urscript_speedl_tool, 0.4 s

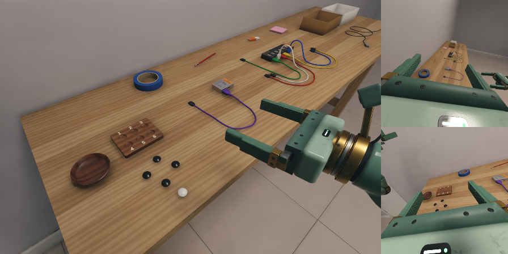R 105 238 258, -75 11 65, 66 9 75, 110. L -258 36 300, 59 7 80, 80 9 -60, 110. Camera 448, 0 70 71, 100 0 0

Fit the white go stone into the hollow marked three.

speedl(in_tool([-0.119, -0.075, 0.080, 0.34, -0.53, -0.24]), a=5) # right
rq_move(148) # right
speedl(in_tool([0.001, -0.001, 0.001, 0.00, 0.00, 0.00]), a=5) # left
rq_move(0) # left
